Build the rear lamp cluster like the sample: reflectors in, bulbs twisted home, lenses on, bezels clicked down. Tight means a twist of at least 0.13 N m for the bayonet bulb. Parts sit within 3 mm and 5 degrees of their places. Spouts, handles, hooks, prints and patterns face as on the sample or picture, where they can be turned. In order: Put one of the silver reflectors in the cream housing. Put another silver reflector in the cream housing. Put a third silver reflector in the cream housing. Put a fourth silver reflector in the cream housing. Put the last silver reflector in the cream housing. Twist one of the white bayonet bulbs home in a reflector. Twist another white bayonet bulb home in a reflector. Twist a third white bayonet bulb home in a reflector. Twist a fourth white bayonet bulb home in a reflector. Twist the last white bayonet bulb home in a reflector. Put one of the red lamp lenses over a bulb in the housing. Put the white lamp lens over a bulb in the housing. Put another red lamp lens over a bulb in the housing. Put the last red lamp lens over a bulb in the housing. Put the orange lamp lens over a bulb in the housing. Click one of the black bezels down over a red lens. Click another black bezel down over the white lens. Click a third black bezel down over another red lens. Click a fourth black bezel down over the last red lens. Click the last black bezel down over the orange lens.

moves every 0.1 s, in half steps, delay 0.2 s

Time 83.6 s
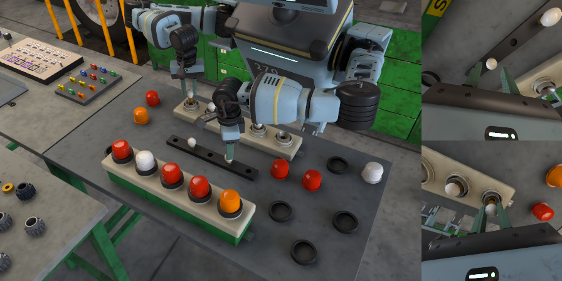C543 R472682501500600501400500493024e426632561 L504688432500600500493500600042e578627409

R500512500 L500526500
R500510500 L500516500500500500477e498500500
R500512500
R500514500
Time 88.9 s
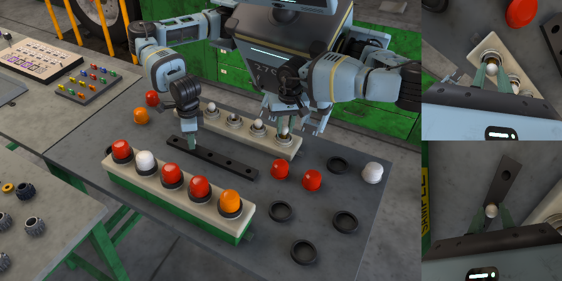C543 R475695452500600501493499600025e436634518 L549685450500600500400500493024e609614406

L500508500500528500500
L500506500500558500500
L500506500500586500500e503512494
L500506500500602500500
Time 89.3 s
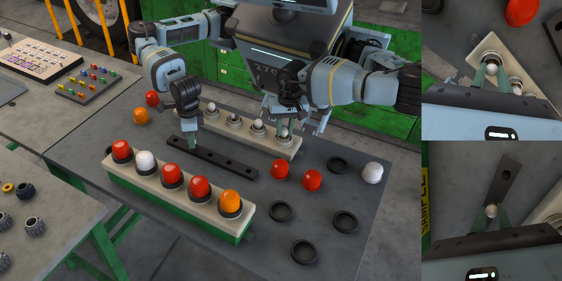C543 R475695452500600501493499600024e436634518 L549687451500600499400500507024e609616405

L500506500500608500500e503514494
L500506498500608502500
L500504498500602502500
L500504498500594500500e501512496
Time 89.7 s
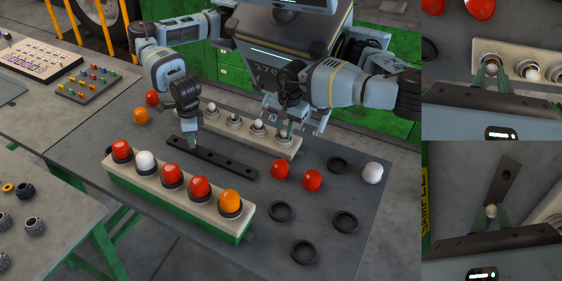C543 R475695452500600501493499600024e436634518 L549687451500600500432500574024e609619404

L500504498500578500500
L500504498500562502500
L500504498500542502500
L500504498500528500500
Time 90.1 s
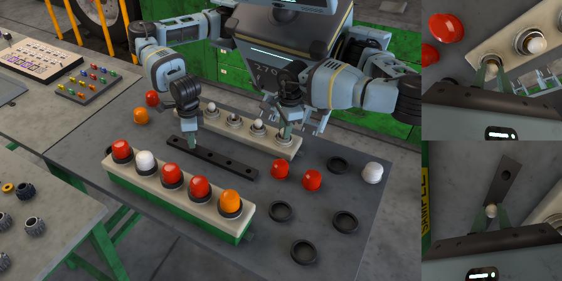C543 R475695452500600501493499600024e436634518 L549687450500600500489500599024e610621404

hold
hold
hold
hold
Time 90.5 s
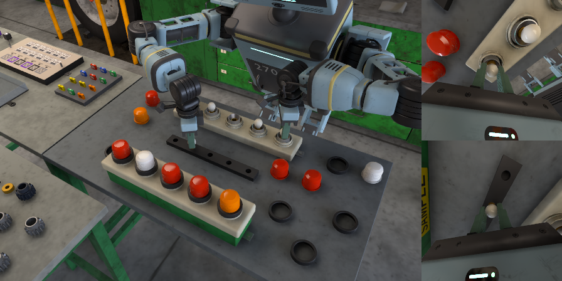C543 R475695452500600501493499600024e436634518 L548687450499600500505500600024e610622403

hold
R500500498
hold
hold
hold
L500500500500500500500
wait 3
R500486500500484500500 L500500498500502500512
R502472500500466500500 L502498498
R513450506500450500500 L502486498500496500500
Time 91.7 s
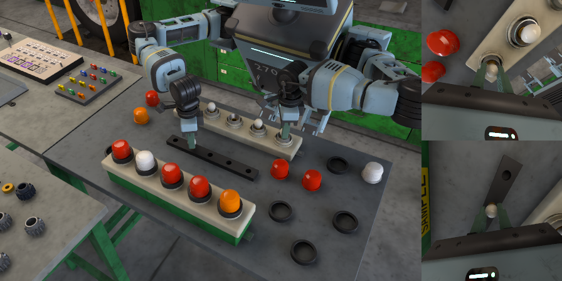C543 R475695452500600501491499600024e436634518 L548687450499600500505500600024e610622403

R529438518500438500500 L502468498500488500500
R549440532500434500500 L503442492498480500500
R563452544500434500500 L507426481498474498530
R572464551500432500500e508474497 L517438451500472498500
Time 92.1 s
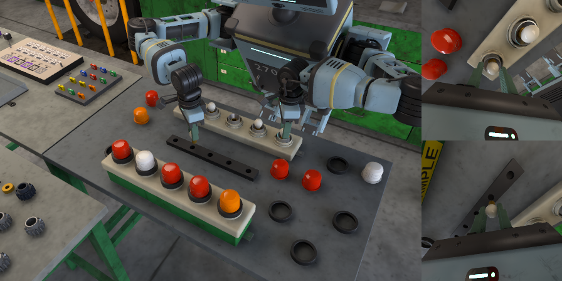C543 R479684454500600500453500588024e436629518 L549682450499600500499500600036e612618404

R576476550502432500500 L528462423500472500500
R580486549502434500500 L535490406500472500500e582520507
R580492551502434500500 L535510404500472500500e574526508
R576504550500432500500 L533524406500470500500e564530509
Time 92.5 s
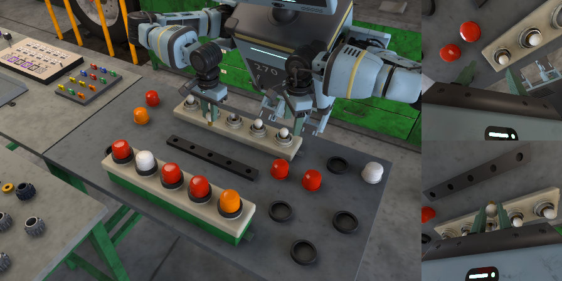C543 R495677465500600501415500553024e439625516 L554671437500600500478500598066e627618406

R565514545500436500500 L532536413500472498500
R540524529502446500500 L529548421498472498500
R516524510502460500500 L523556434498472500500
R502518502500480498500 L513552460500476500500
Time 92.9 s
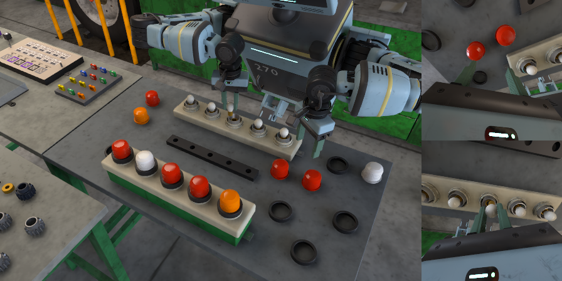C543 R510678476499600500400499507024e442626511 L561677417500600500458500591066e639625408

R500506500 L506538485500484500500
R500500500500500500500 L500520498498492500500
hold
hold
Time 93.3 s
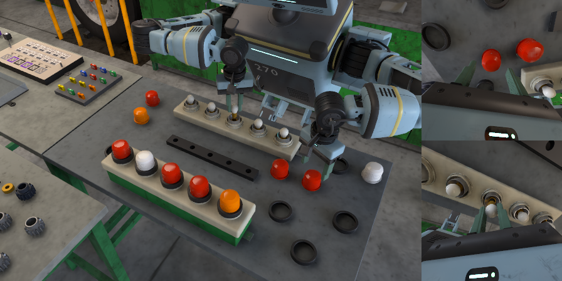C543 R510681476500600501400500493024e442628510 L564687410500600500444500583066e641630408

R500500500500500500500
hold
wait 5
R498506502 L502516500
R499514504 L504534501
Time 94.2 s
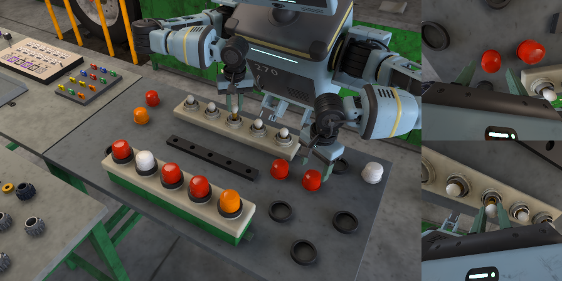C543 R511681476500600501400500493024e442628510 L564687410500600500444501583066e641629408

R500516502 L504544501
R500514500 L502546500e500512498
R500512500 L500536500e500506498
R500510500 L500520500500500500478
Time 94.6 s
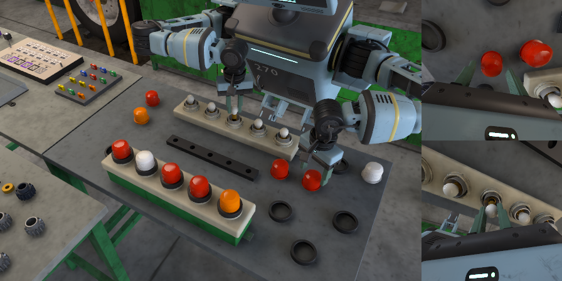C543 R511683476500600501400500493024e442630510 L565694410501600500444501583066e641633408

R500512500 L500508500
R500516500
R500518502
R500516502500504500500
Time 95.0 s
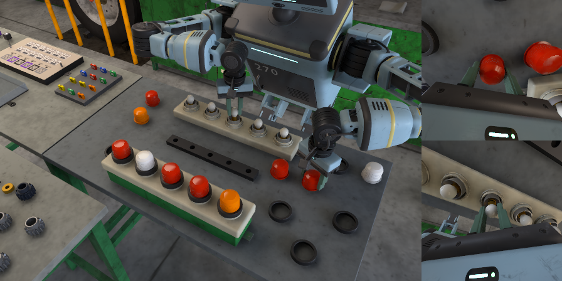C543 R511686476500600501400500493024e442632510 L565698410501600499444501583048e641633407

R500508500500528500500e500498500
R500508502500558500500e498494502
R500508502500586498500e499490504
R500506502502602498500
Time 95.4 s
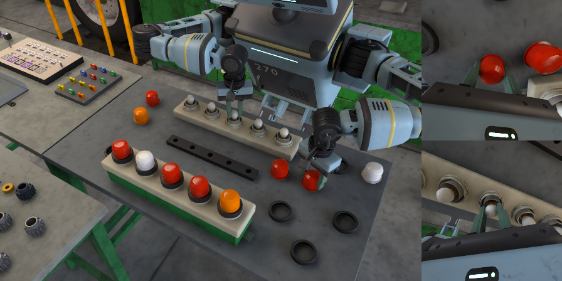C543 R510688476500600500400500507024e442631510 L565698410501600499444501583048e641633407

R500506502502608498500
R500506502500608498500
R500506502500602498500e501488504
R500506500500594498500
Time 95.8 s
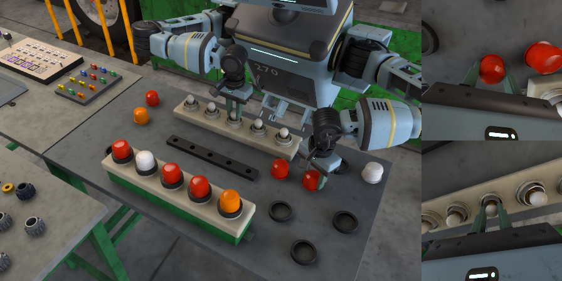C543 R510688476500600500432500573024e442629510 L565698410501600499444501583048e641633407

R500506500500580498500
R498506500500564498500
R498506500500542500500
R498504500500526500500
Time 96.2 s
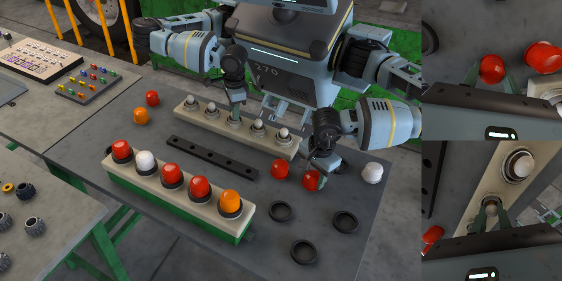C543 R510688476500600500490500599024e442627511 L565698410501600499444501583048e641633407

R500504500500516500500
hold
hold
R500502500500502500512 L498484502500498500500
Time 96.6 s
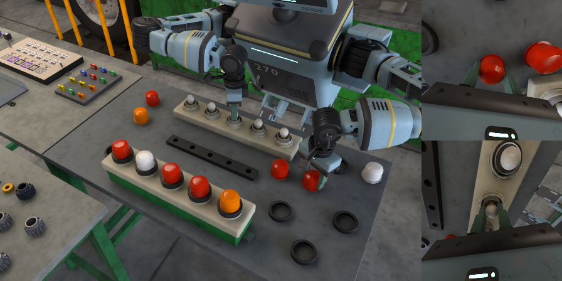C543 R510688476500600500506500600024e442627511 L565698410501600499444501583048e641633407

R500498500 L497466505500496500500
R500482502500496500500 L488444518500496500500
R498462502500490500500 L477428536500496500500
R485438508500484500500e491464525 L465426553500494500500e459456494
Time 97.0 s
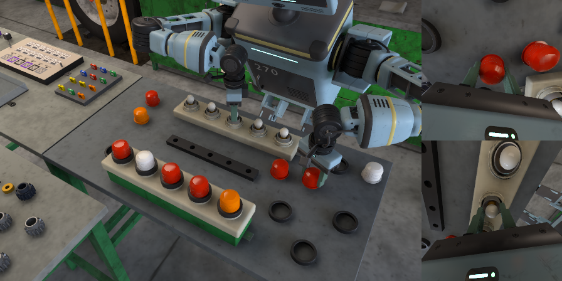C543 R510688476500600500506500600036e442626511 L564693411500600500442501581048e640631407

R466424519500478500500e482462545 L457436567500494500500e444454492
R440440535500476500500e464482574 L452448575500494500500e432454491
R416466548502476500500e451504596 L448458578502494500500e424458494
R405484554502476500500e449520610 L445468582502494500500e415456500
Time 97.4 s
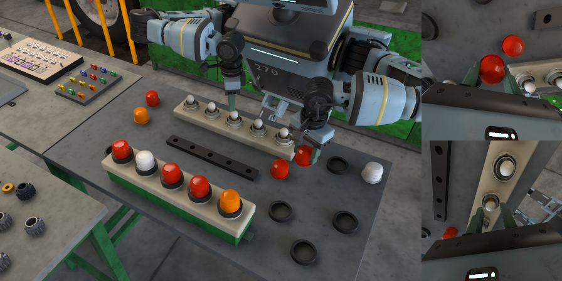C543 R505674479500600499492501600036e437620521 L556678423500600499439501579048e629621406

R403494556500476500530e456526617 L443472585500494500500
R403502556500476502500e464530620 L445478584500496500500
R403504554500476502500e476532618 L445484584502496500500
R405510554500476502500e486536617 L443492585502494500500
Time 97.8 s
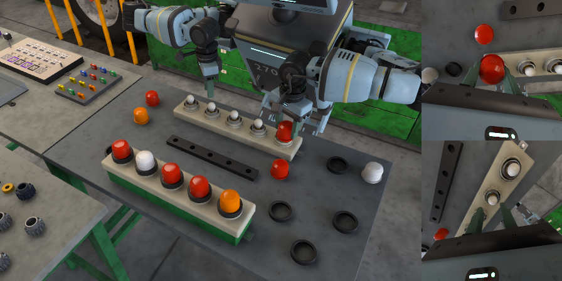C543 R485671491501600500474500597051e427625546 L544671442500600499435501576048e609611407

R403512554500476502500e497534611 L445502582500494502500
R403516554502476502500e505532606 L460532562500494502500
R405520554500474500500e515528605 L477558536500494500500
R408524551500474500500 L492560513502496500500
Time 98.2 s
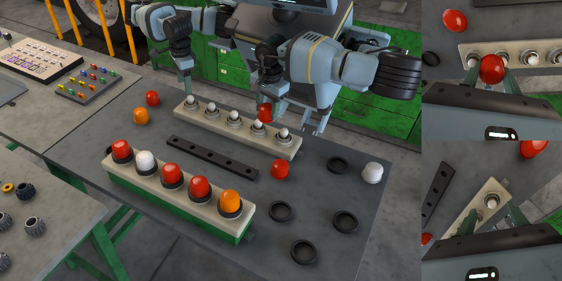C543 R463673503500600500457500590066e426633571 L531671460500600499432501574048e589607412

R408528551500476502500 L499542504
R412536549500476502500 L500520500500498502500
R421544543500476502500
R449542527500480502500
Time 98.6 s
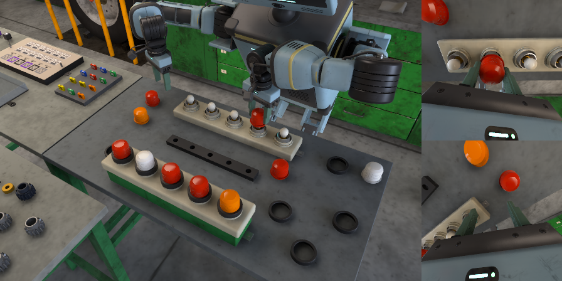C543 R443679515501600500441500581066e431639591 L529682463500600500430500572048e585611411

R477536511500484502500
R494522501
R500508500
hold
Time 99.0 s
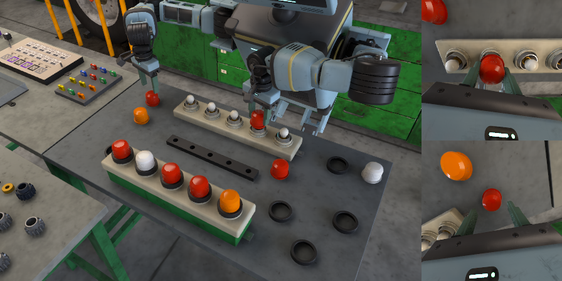C543 R434687520500600501430500572066e433641596 L529682463500600499430500571048e585611411

hold
hold
L498504500
L498508500
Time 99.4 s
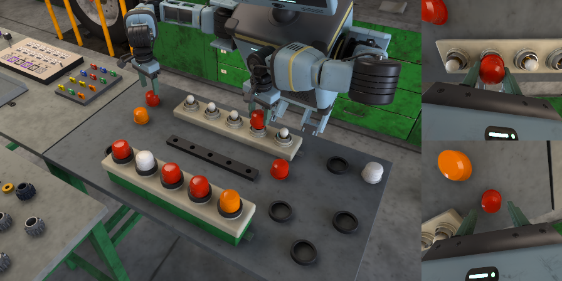C543 R434688520500600501430500572066e433641596 L529682463500600499430500571048e585611411

L500510502
L500512502
L500514500
L500518500
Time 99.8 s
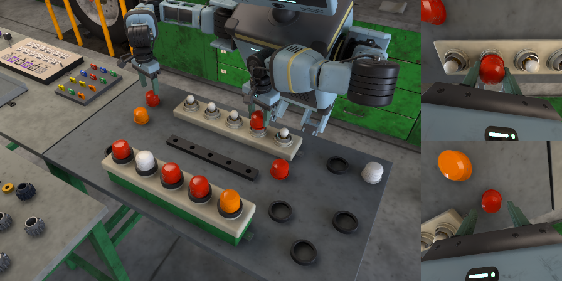C543 R434688520500600501430500572066e433641596 L529684463500600499430500571048e584612411

L500516500
L500514500
L500510500
L500508500
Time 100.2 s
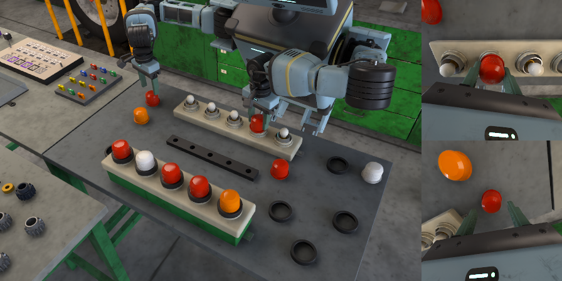C543 R434688520500600501430500572066e433641596 L529688463500600499430500571048e583614411

L500504500
hold
hold
L500500500
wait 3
L500500500500500500512
hold
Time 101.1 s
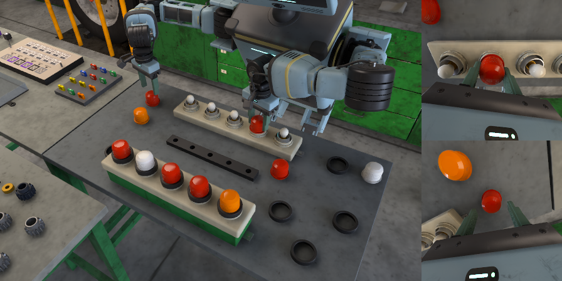C543 R434688520500600501430500572066e433641596 L529688463500600499430500571048e583614411

L500502500
hold
L500494500
L500478500
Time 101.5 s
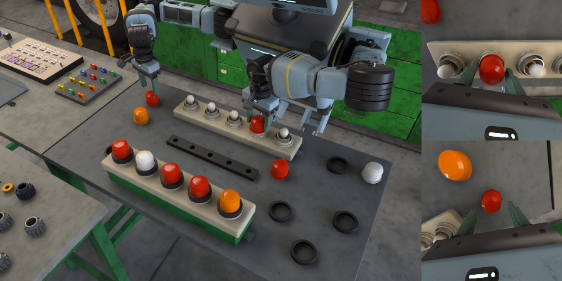C543 R434688520500600501430500572066e433641596 L529689463500600499430500571060e583615411

L504456497
L511430490
L525420478
L551436461
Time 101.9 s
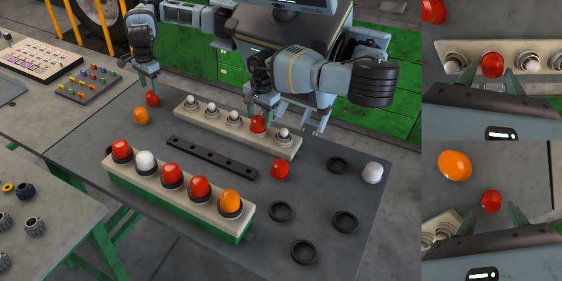C543 R434688520500600501430500572066e433641596 L530679462500600499430500571060e587610411

L573458445e607492485
L584476438
L586488437500500498506
L586498439
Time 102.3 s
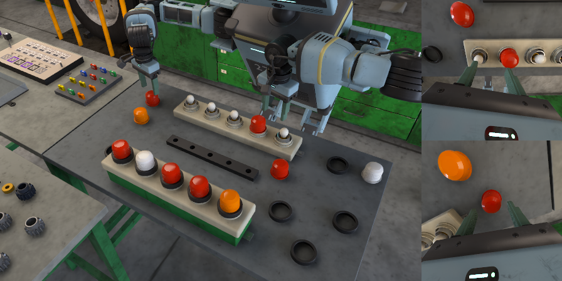C543 R434688520500600501430500572066e433641596 L545668451499600500430500571060e609609408

L589506441
L591510443e623544515
L591512445e621544528
L592516447
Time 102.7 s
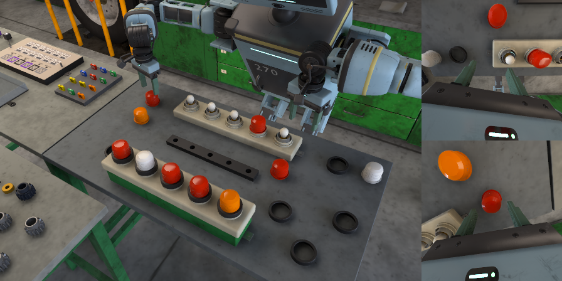C543 R434688520500600500430500572066e433641596 L565669438500600500430500571066e636618409

L592520449
L592524451
L592526451
L592528453500498498500
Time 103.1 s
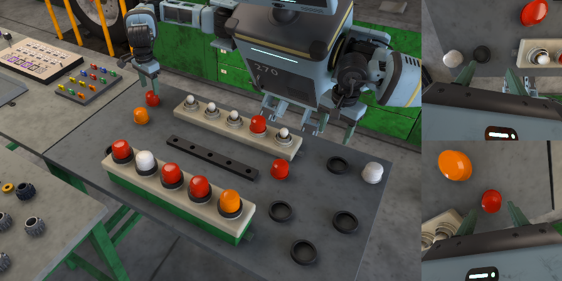C543 R434688520500600501430500572066e433641596 L585673427500600500430500571066e661631419

L591532455
L585540460
L572544466e548546568
L542540480
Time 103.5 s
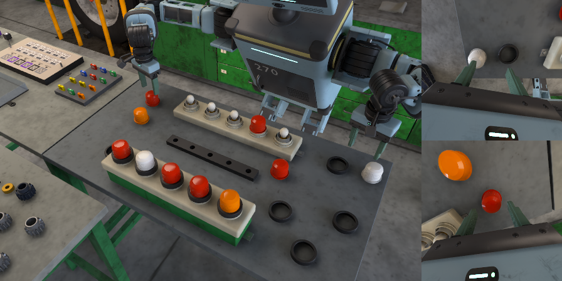C543 R434688520500600501430500572066e433641596 L605680418501600501429500571066e678643436

L515530490
L504516497
hold
hold
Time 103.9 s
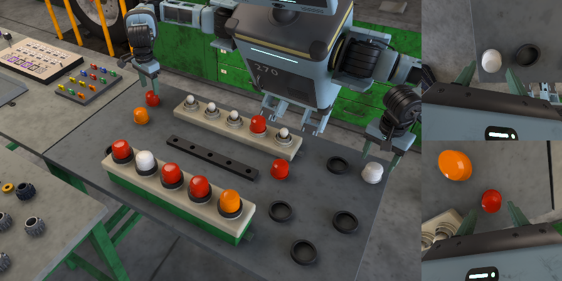C543 R434688520500600501430500572066e433641596 L611687415501600500429501571066e681647441

hold
hold
L500516500
L500534500
L500546502
